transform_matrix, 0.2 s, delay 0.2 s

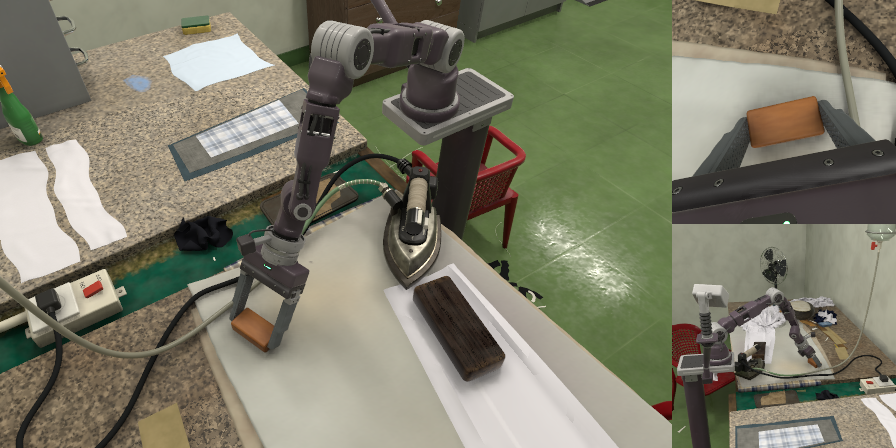R 643 195 20, 52 20 -83, 35 -94 0, 84. Camera 770 707 819, -35 -59 -73, -85 53 -2
matrix: 0.775 0.354 0.524 0.643 0.296 -0.935 0.196 0.195 0.559 0.003 -0.829 0.020; gripper: 0.084

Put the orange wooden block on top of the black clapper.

matrix: 0.773 0.359 0.523 0.643 0.299 -0.933 0.198 0.195 0.559 0.003 -0.829 0.034; gripper: 0.074
